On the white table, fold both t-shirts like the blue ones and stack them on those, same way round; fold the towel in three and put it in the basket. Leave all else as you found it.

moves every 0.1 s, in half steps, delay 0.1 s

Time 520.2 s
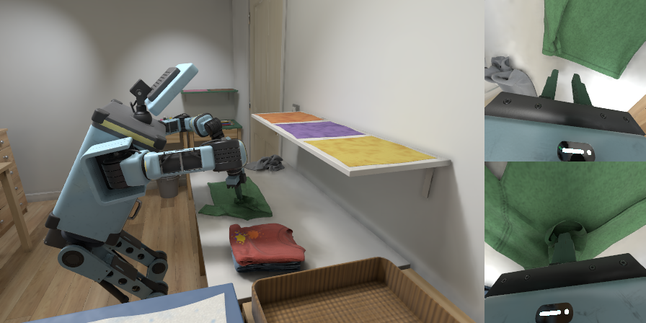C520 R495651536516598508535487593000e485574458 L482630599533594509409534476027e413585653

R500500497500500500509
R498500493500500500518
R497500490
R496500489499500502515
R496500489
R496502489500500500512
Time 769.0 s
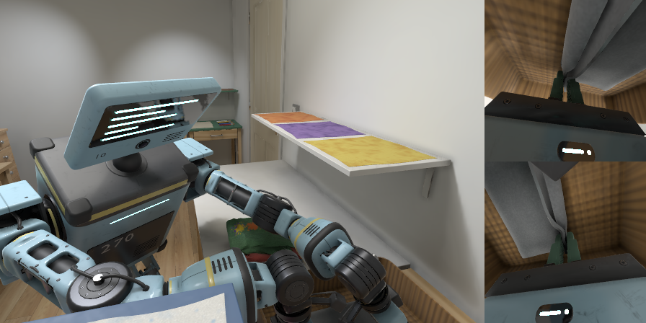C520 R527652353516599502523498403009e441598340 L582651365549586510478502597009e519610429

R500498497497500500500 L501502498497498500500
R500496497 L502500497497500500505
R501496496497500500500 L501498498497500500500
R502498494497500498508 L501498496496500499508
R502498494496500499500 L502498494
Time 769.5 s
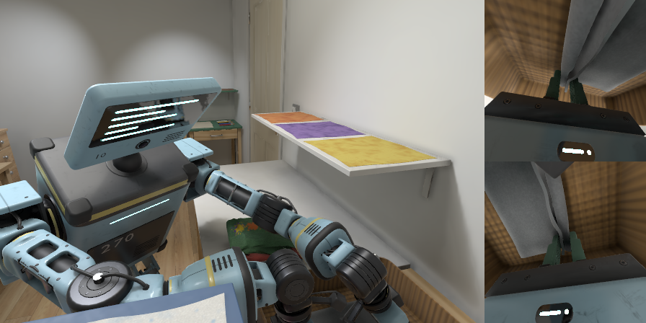C520 R527651352516599500523496403026e441598340 L582651365549587508477504597025e520610429

R501496493496500499507 L502498494496500499508
R502496494 L502496491
R502498491496500499508 L503498492496500499508
R502498491496500499500 L500496490496500499500
R502498494 L502498494497500498500
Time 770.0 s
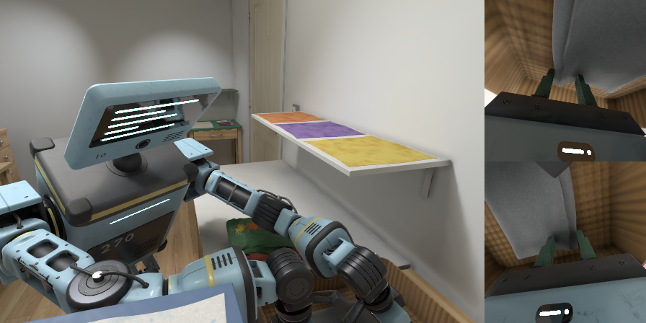C520 R527650350517599496523492403042e441597340 L582651363550587505477508597042e519609428

R502498497 L501498496498500499500
hold
hold
hold
R501496488494500498500 L503496490496500499500
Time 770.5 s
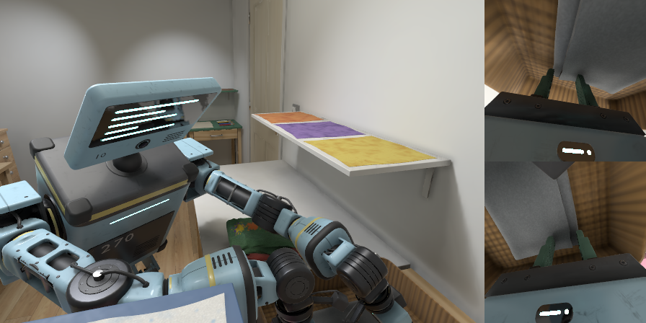C520 R527650349517598496523492403042e442597340 L583650362550587504477509597042e519609428

R504494478490500497500 L504494478491500498500
R506492476488502499500 L505490474490500497500
R506490479488502499500 L503488477490500497500
R504488485490500497500 L503486487492500497500
R501486493 L502486494495500496500
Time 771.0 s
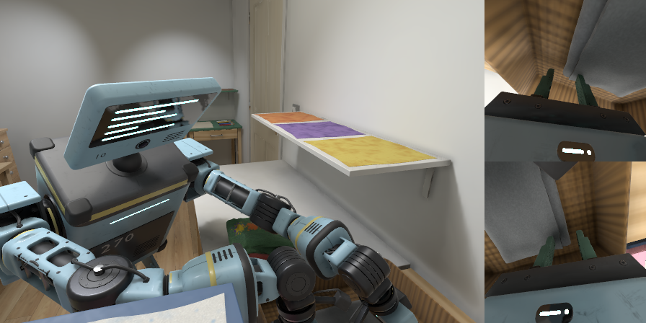C520 R529648344519597486522482404042e442595340 L583648357552585497477517596042e518607426

R497484498500500497500 L500482497
R497480500 L497480500500500497500
R496478502501500498500 L495478504
R494476505501498498500 L494478505501500498500
R491476505501498498500 L492476504
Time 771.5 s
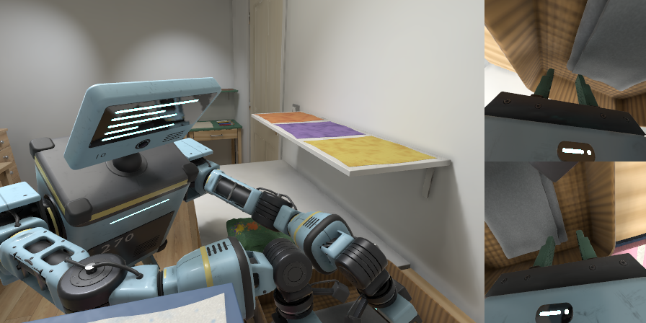C520 R528642344521597486522481404042e440592338 L583642357554584496477519596042e519607428

R491474505501500498500 L491474505501500498500
R489474507501500498500 L491476508504498498500
R491478508501500498500 L491478508
R495488504 L493486502
L499496502
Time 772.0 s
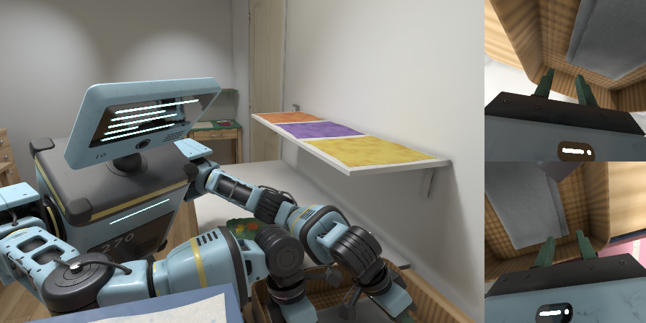C520 R525636345523597487522482404042e438589335 L580636359555584498477517596042e521605429

hold
hold
R500494500 L500494500
R500482500e499484502 L500480500498500499500e497486500
R500466500e498466506 L501464498e493472499
R502452501e498458506 L500450497e489460494
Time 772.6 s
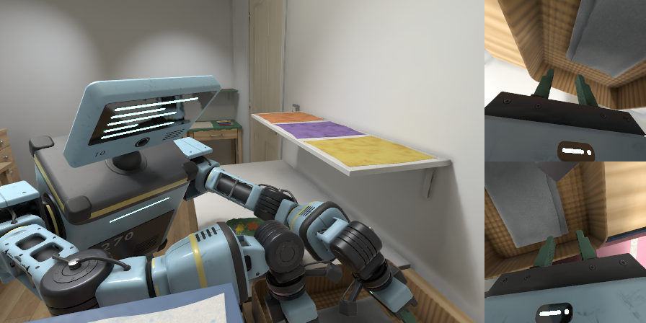C520 R526632345523596487522482404042e438585335 L581631358555583498477518596042e520602429

R500456500498500499500e498464506 L500456500e489464494
R500460500e498464506 L500460500e490466497
R500466500e498466506 L500466500e490466497
R500468500e498468506 L500468500e488466499
R500466500e498466509 L500466500498500499500e491464498
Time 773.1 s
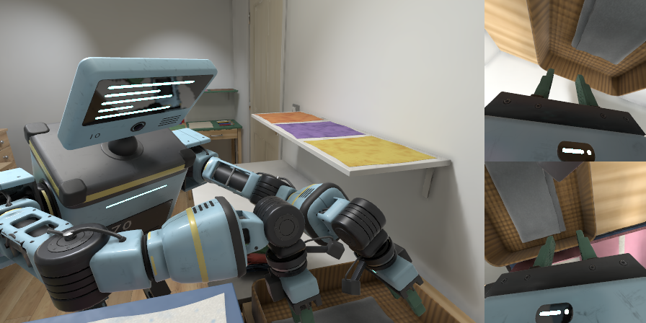C520 R525620345523596486522481404042e437575337 L581620358555583498477518596042e518592428

R500462500e497460510 L500462500e488460499
R500458500e497454510 L502458501e484452495
R500464500e497456513 L500464500e481450492
R500474500502500501500e498462516 L500474500502500501500e477452490
R499494502e499480512 L500496500e482472491
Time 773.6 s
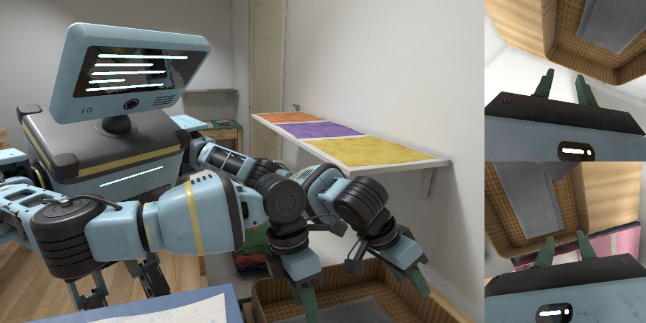C520 R525610346523596487522482404042e437564341 L581610358555583497477518596042e513579426

R500504500 L500508500
hold
R501496498500500500500
hold
hold
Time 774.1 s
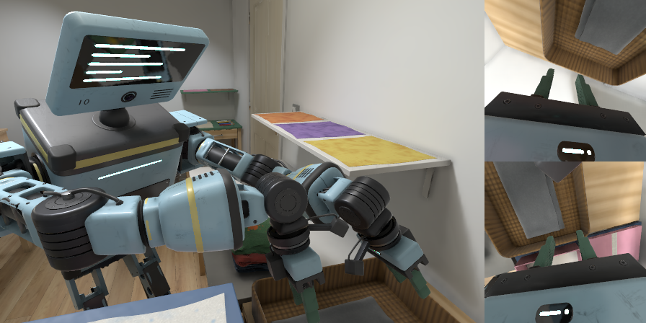C520 R525611346523597487522482404042e437563341 L580611359555583498477518596042e512579426

B496498501
B485492503
B472484505
B461478507
B455474509
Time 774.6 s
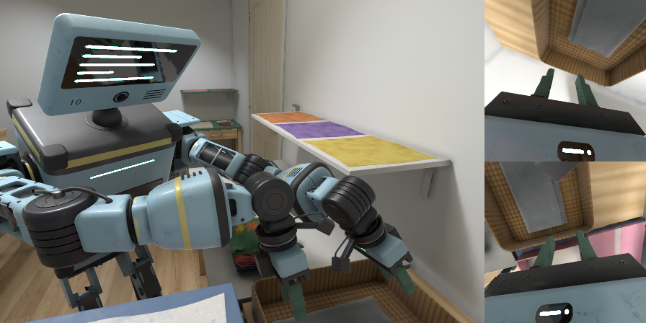C520 R515611350523597488524482404042e426563345 L570611364555583499476518595042e500578430

R497498500 B452473510
B456475509
B464480507
B475486505
B489493502
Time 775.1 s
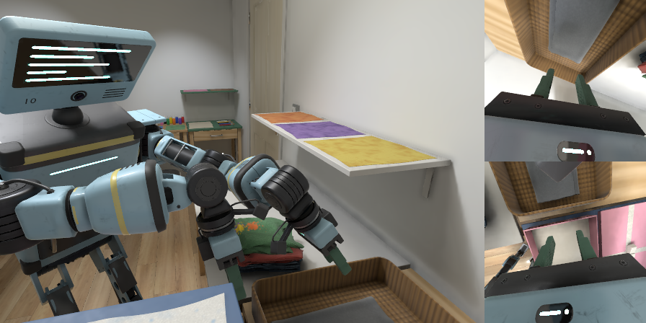C520 R492610359524596488526482405042e404563350 L546610374556583500473518595042e476579438

hold
hold
hold
hold
hold
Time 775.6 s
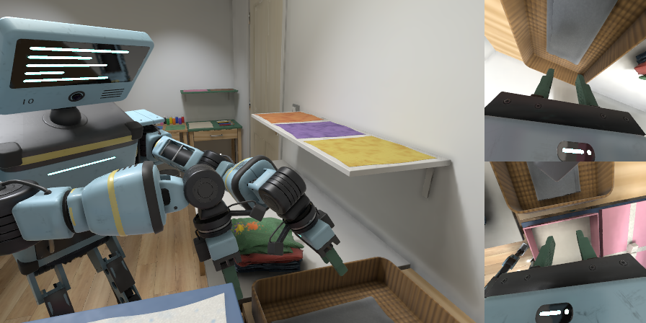C520 R493611359523597488527482405042e404563350 L547611374555583500473518595042e476579438

hold
hold
hold
hold
hold
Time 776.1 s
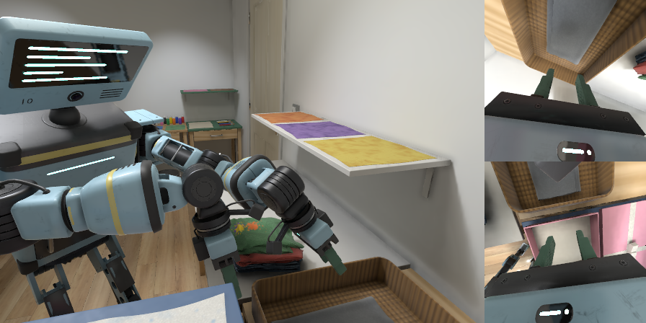C520 R493611359523597488527482405042e404563350 L547611374555583500473518595042e476579438

hold
hold
hold
hold
hold
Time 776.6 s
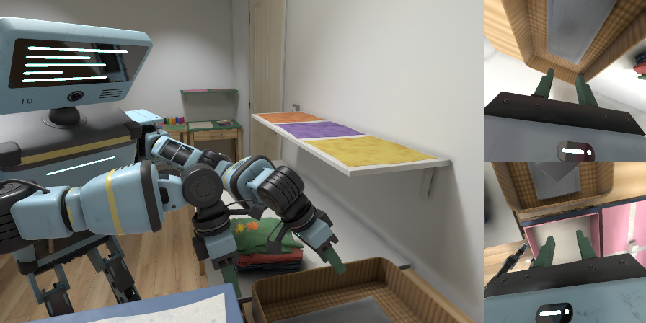C520 R493611359523597488527482405042e404563350 L547611374555583500473518595042e476579438

hold
hold
hold
hold
hold
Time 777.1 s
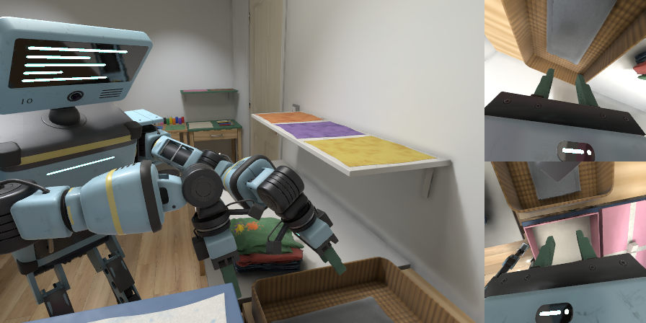C520 R493611359523597488527482405042e404563350 L547611374555583500473518595042e476579438

done
